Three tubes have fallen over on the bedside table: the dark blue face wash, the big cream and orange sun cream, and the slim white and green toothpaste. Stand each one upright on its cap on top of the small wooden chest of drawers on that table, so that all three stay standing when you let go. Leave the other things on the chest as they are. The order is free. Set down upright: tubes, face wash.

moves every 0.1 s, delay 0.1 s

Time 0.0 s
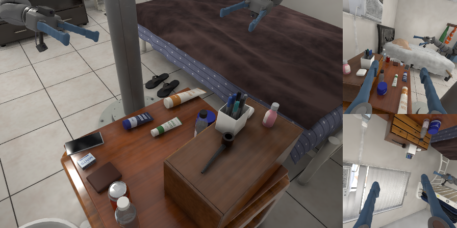C546 R435590416590515460532538587124e328599508 L560600474426514434432494573124e574573591

hold
R503506502499499501500
R508515505498497503495
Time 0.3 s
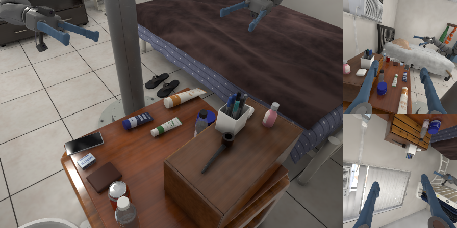C546 R435590416590515460532539587124e328599508 L560600474426514434433494574124e574573591

R514525508493494509500
R518532511484490515491
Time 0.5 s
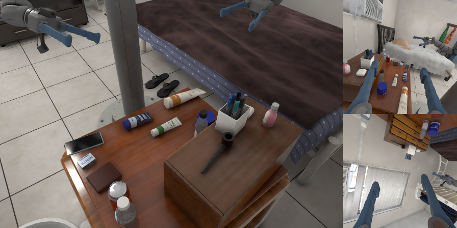C546 R436592417591516461530540587122e329599508 L560600474426514434432494573124e574573591

R520537512476485522500e505502485
R520539513469481526497
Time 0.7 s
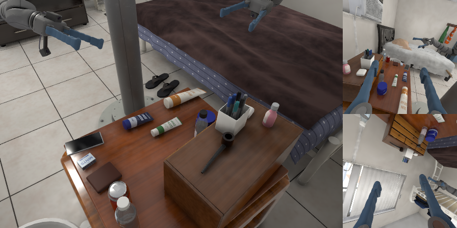C546 R439597419591521465521550584115e329600507 L560600474426514434432494573124e574573591

R519538513466478528500
R518537513465475529496
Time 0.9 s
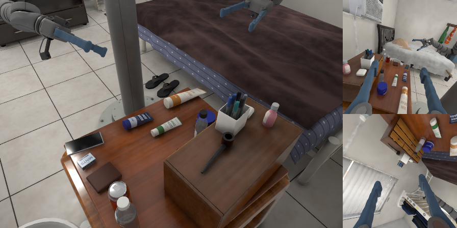C546 R443603421591528470505566575112e330600505 L560600474426514434432494574124e574573591

R517536512465473528500e504494465
R517536512466471528497e507494463
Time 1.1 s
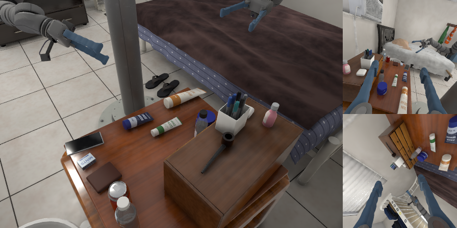C546 R446609423589537476484578561108e331599500 L560600474426514434433494574124e574573591

R517536512467470527500
R516535511467468526496
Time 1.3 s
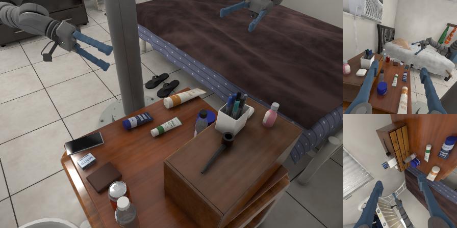C546 R448615425587547482464584541105e332599495 L560600474426514434433494574124e574573591

R515535511469467525500
R514535510470465525496e519496461
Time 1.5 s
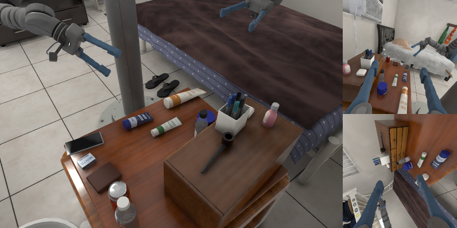C546 R451621426582556487447583518101e333598489 L560600474426514434433494574124e574573591

R514535510471465525500e524498462
R514534510472464524497e529500464
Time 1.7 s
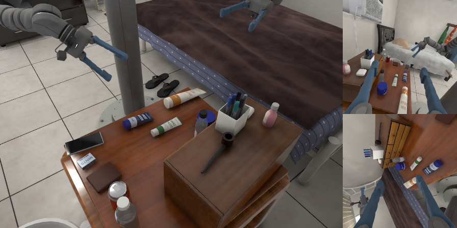C546 R453626428576565492435575494097e336597483 L560600474426514434433494574124e574573591

R514534510474463524500e532500465
R513533509475462524497e536501466
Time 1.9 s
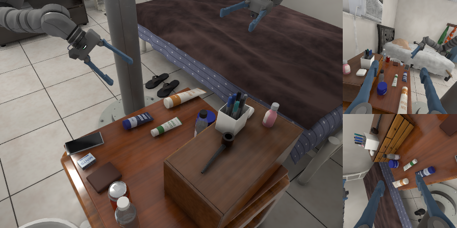C546 R456632430568573495429564470094e340597477 L560600474426514434433494574124e574573591

R512533509477462525500e539501467
R512532508478461525496e542501470
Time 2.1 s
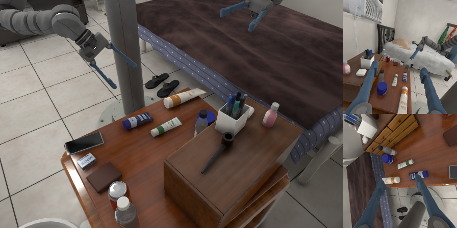C546 R458637431558581498430549447091e345597472 L560600474426514434433494574124e574573591

R512532508479461525500
R512532507480461525497
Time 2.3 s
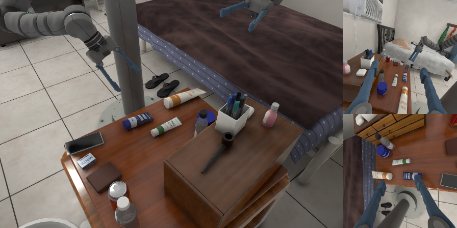C546 R460642433547588499438532428087e351598467 L560600474426514434433494574124e574573591

R511531507482461526500
R510531506483461526497
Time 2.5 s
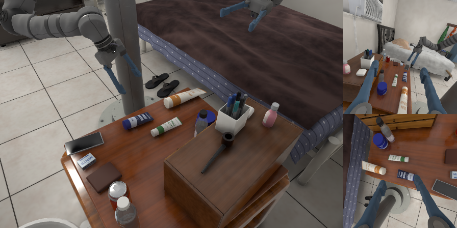C546 R462648434535594498452516414084e359598463 L560600474426514434433494574124e574573591

R510530506484462527500
R509530506485462528497
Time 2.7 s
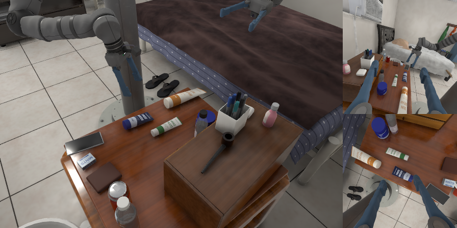C546 R463653435522597495470502405081e366598459 L560600474426514434433494574124e573573591

R508529505486463529500
R508528504487464530500
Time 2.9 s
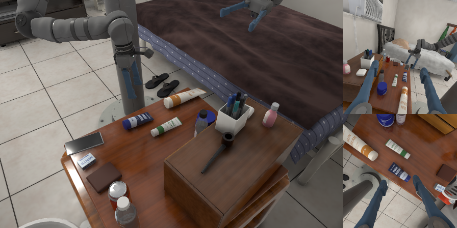C546 R465657436509599490491491401078e375598457 L560600474426514434433494574124e574573591

R507527503488465531500
R507526502489467531495
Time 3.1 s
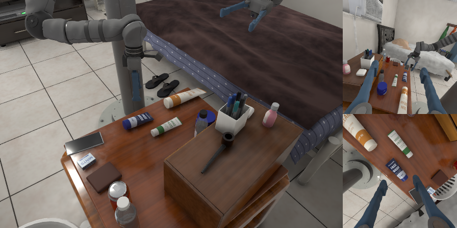C546 R466662437495599484513485402078e384598456 L560600474426514434433494574124e574573591

R506527502490469533500
R504528501491472534500
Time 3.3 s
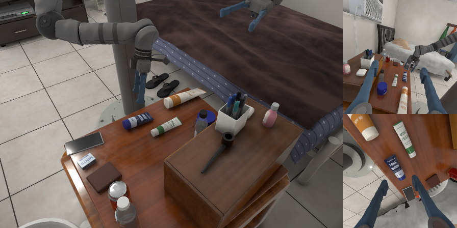C546 R467666437482595476533483407073e393598456 L560600474426514434433494574124e574573591

R502529501493478533500
R500529499496486531500
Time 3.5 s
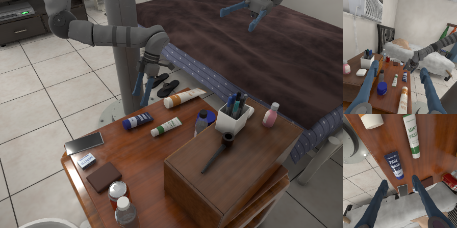C546 R468671437468589468550487414073e403598458 L560600474426514434433494574124e574573591

R497527498497494524500
R494525496498498516500
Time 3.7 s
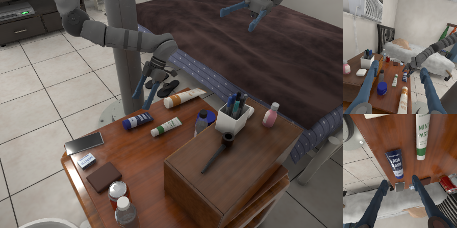C546 R468676437456582464558495418073e414598462 L560600474426514434433494574124e574573591

R493519496499500508500
R495512497
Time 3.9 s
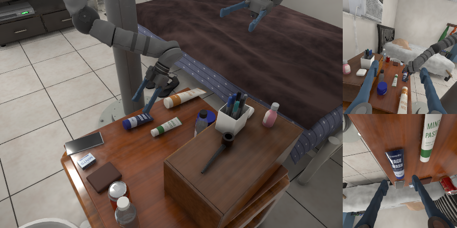C546 R467680436449577462558499419073e422598466 L560600474426514434433494574124e574573591

hold
hold
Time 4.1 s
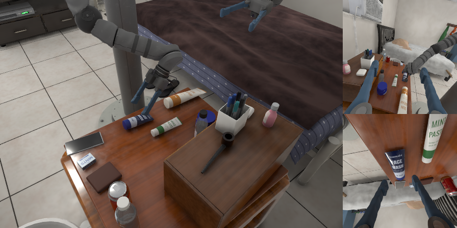C546 R466682436448576462558500419073e424598467 L560600474426514434432494573124e574573591

hold
hold
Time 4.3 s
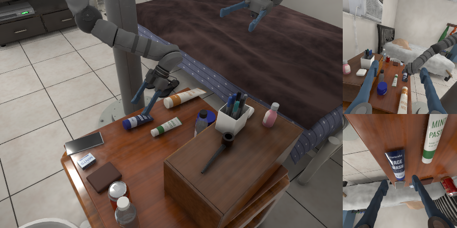C546 R466682436448577462558500419073e424598467 L560600474426514434432494573124e574573591

R500502500
R497509498
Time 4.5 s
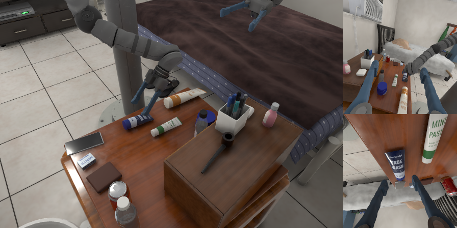C546 R466682436448577462558500419073e424598467 L560600474426514434432494573124e574573591

R494518496
R490528494
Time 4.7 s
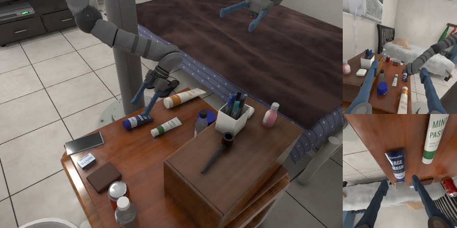C546 R465683435448577462558500419073e424598467 L560600474427514434432494573124e574573591

R488535493
R488534492
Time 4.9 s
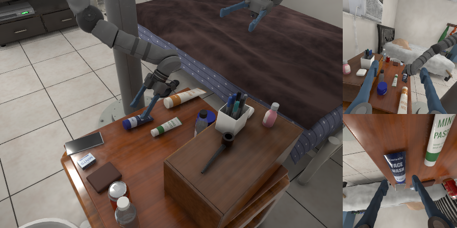C546 R464688435448576462558500419073e425598468 L560600474427514434432494573124e574573591

R490530493
R492524494
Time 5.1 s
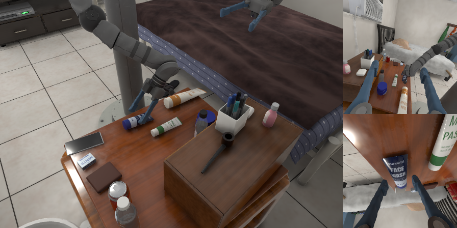C546 R462693433447576463558500419073e427598470 L560600474427514434432494573124e574573591

R494519495
R497512497
